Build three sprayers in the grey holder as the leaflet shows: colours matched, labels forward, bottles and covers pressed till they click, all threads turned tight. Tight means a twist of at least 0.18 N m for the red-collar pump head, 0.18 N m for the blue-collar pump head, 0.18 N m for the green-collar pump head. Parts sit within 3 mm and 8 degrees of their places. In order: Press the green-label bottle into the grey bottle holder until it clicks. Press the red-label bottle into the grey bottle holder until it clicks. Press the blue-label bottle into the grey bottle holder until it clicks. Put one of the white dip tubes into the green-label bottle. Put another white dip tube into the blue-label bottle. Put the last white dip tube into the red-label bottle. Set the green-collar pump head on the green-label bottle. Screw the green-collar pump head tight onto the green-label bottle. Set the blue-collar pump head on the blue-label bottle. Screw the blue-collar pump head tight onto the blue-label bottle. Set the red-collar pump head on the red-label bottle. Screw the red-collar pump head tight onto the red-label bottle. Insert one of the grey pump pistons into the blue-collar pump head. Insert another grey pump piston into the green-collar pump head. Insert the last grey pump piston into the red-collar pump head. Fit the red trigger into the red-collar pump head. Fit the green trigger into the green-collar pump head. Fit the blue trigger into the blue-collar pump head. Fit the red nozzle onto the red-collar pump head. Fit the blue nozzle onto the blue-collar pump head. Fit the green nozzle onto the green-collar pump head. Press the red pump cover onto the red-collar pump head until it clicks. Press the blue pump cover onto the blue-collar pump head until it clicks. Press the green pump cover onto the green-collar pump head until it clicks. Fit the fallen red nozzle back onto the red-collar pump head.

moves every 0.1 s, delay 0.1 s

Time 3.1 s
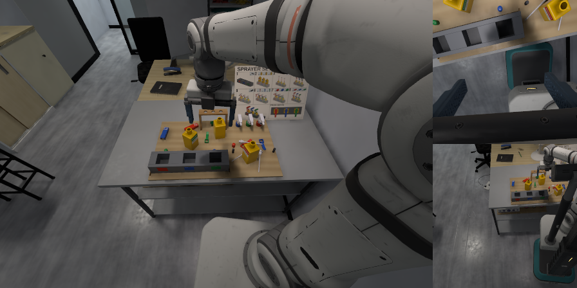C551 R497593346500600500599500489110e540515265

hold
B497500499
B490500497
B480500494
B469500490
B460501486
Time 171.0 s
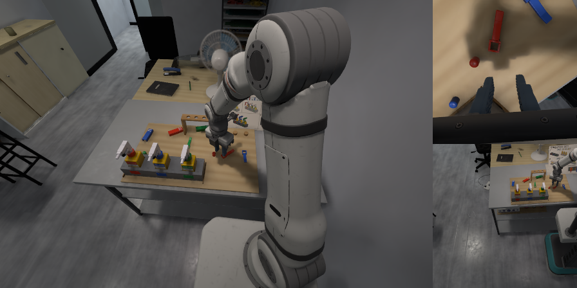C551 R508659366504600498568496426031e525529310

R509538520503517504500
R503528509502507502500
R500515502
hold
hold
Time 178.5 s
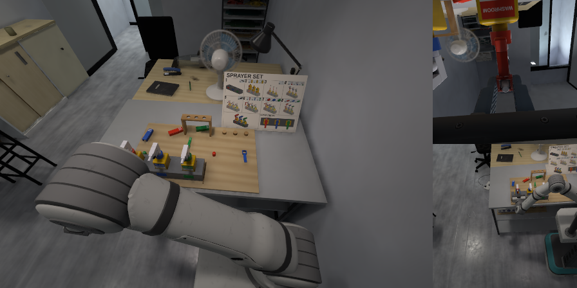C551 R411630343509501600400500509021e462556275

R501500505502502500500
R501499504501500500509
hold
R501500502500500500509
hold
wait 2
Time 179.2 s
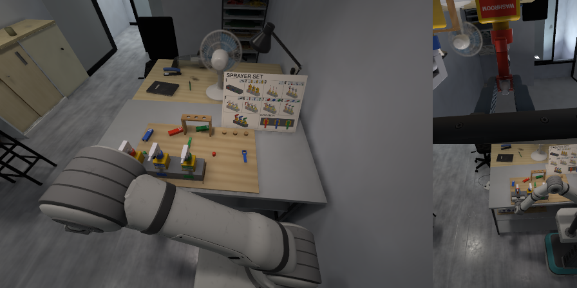C551 R412630344510499599401500510022e461557276

R500500501500500500510
R500500501500500500509
hold
hold
hold
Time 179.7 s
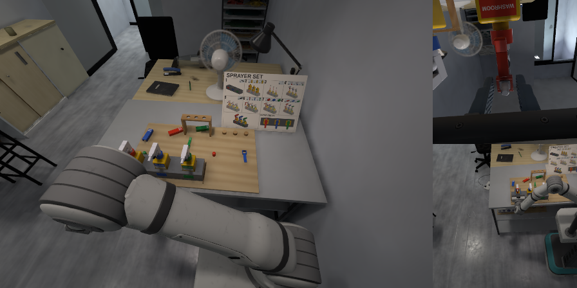C551 R412630345510499599401500510031e461557276

hold
hold
hold
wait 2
R500499490
R499499479500501501500
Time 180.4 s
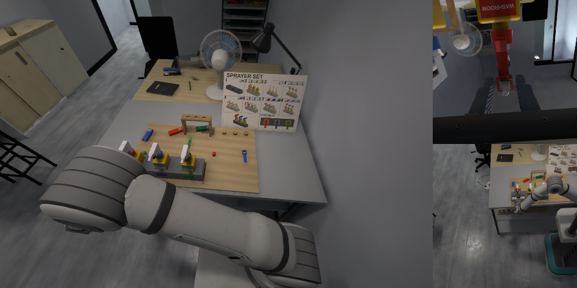C551 R412630344510499599401500510031e461557276

R499496468500503504500
R501492466500506508500
R507485478501511515500
R514481495501516521500
R522479515500522526500
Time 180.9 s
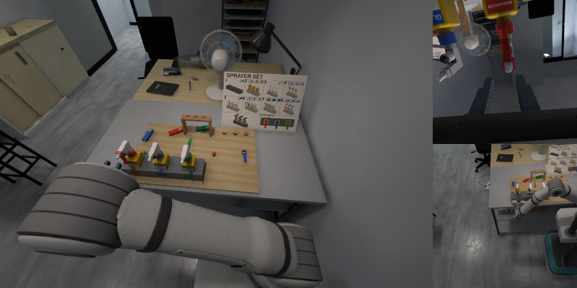C551 R413625332521500598403485521031e462555270

R531480528499527529500
R543483535498532531500
R553488536497535532500
R558494532496537531500
R557501528495538531500
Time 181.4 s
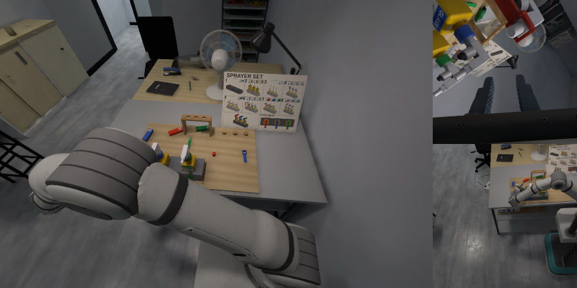C551 R433617346562525574447444563031e471547284

R552510525496537531500
R546516524497537532500
R537523526500536533500
R528529530502536534500
R520536533504536533500
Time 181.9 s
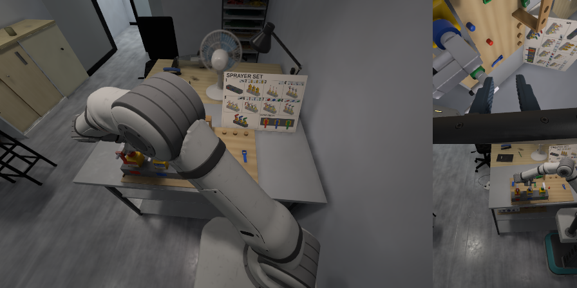C551 R457625359569567527530440574031e486541300

R514540534505536533500
R510544534505536532500
R507546533505537532500
R506548531505538530500
R505549529505538528500
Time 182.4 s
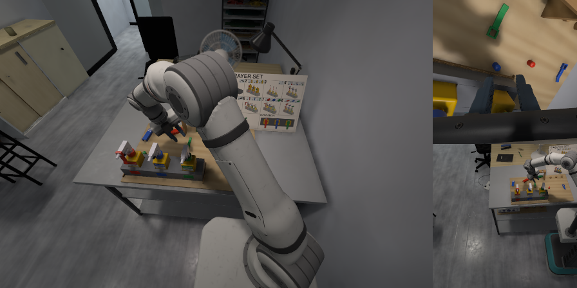C551 R463647376529596501592472527031e498543316

R504548524504532522500
R504545518503524516500
R502537510502514509500
R501526504501506504500
R500514500
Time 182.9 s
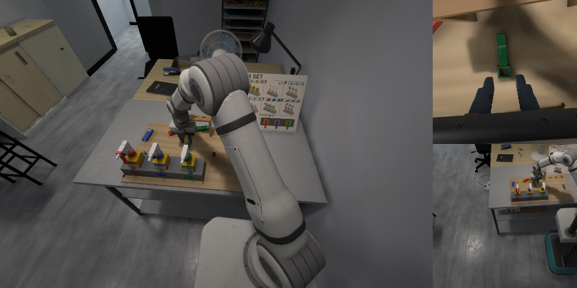C551 R465668386500600500598500483031e502549326

hold
hold
hold
R500505500
R500509500
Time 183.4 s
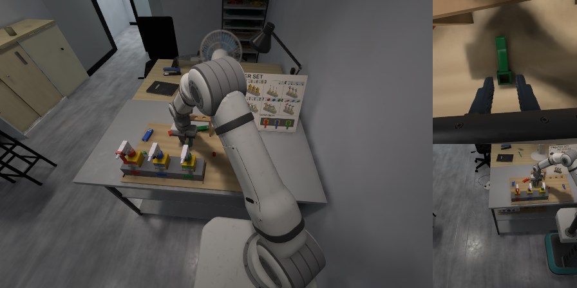C551 R465671386500600500598500483031e501550327

R499512500
R499510500
R500506499
hold
hold
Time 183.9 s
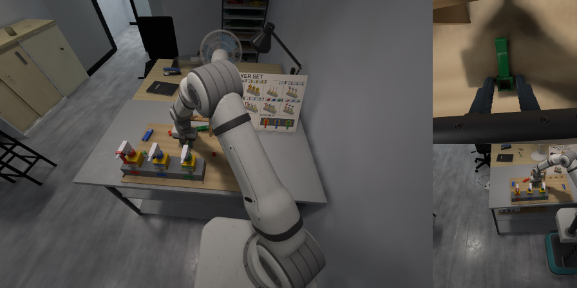C551 R465675385500600500598500483031e500552328

R500500500500499501469
hold
R500500500500500500500
hold
hold
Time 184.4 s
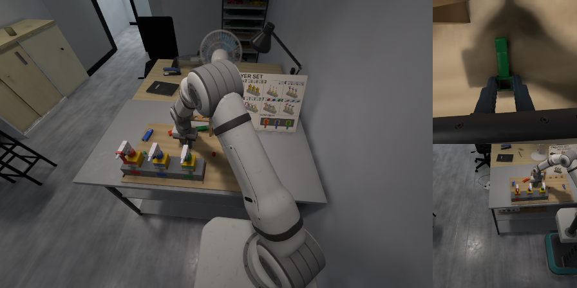C551 R465675385499600500599501483021e500552328

R500499500
hold
hold
R500500500
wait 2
R500489499500499500500
R500475497500497499500
R501458491501488495500
R501449483501478490500
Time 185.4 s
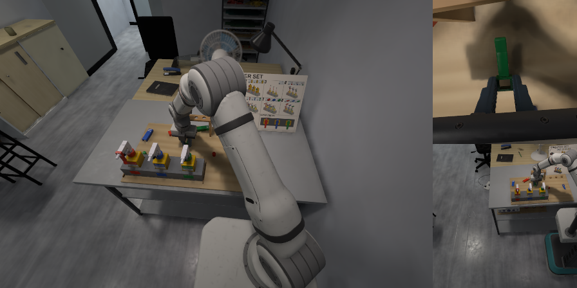C551 R465666384502600501599498490021e502547324

R501443474502466484500
R503442468502459479500
R502448462502455475500
R501456459501455473500
R499465456501455471500
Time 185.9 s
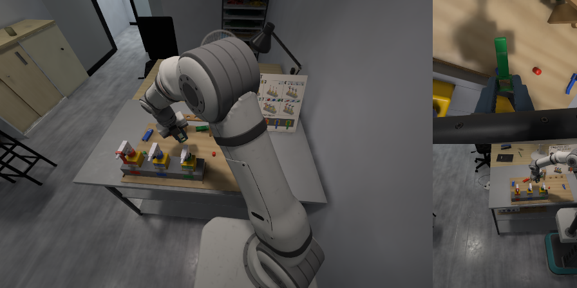C551 R465640368532593516576465554021e501534303

R497471456501456470500
R495477456502458468500
R493481457503460466500
R493484459504461465500
R493486461505462464500
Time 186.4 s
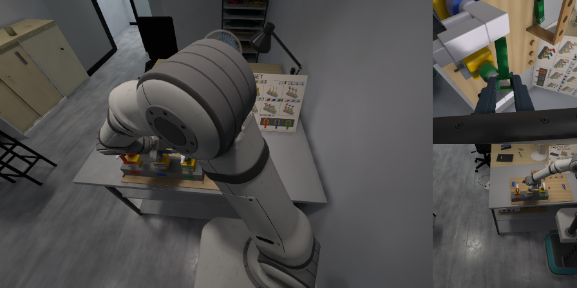C551 R463628346554566553493441580021e495529284

R497491463506463463500
R500496466507464463500
R507501470506465462500
R512506474504466461500
R518510481503469461500
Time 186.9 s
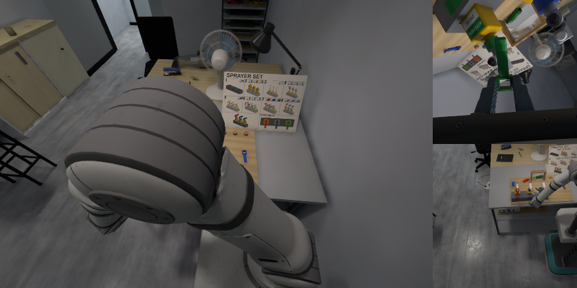C551 R464627329538526589417468545021e488531270

R520511488502474465500
R516508501501483477500
R509504511500492489500
R504502512
R501501505500500499500
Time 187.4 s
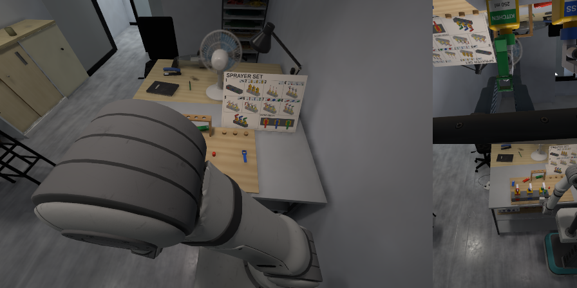C551 R470630329519514597402500519021e485533269

hold
hold
R501499506501501500500
R501498512
R501498515
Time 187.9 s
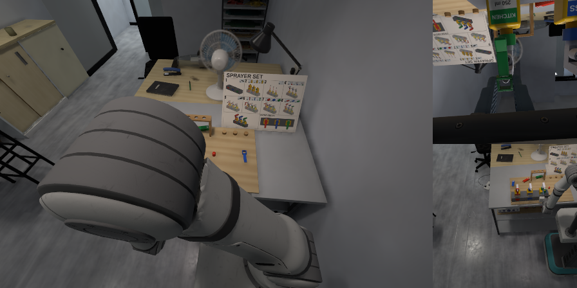C551 R471630331520513597402501520021e485533271

R501499514
R501499510
R500500506
R501499502
R502500501
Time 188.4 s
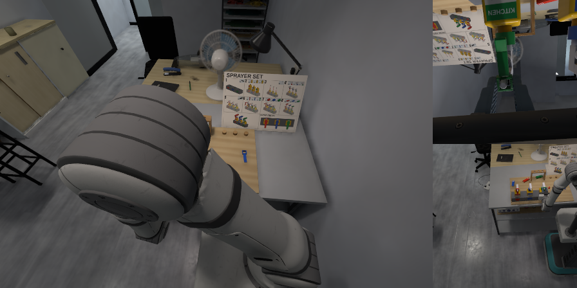C551 R471629336520513597402501520021e485533274

R502501501
R502503501
R501502502
hold
hold
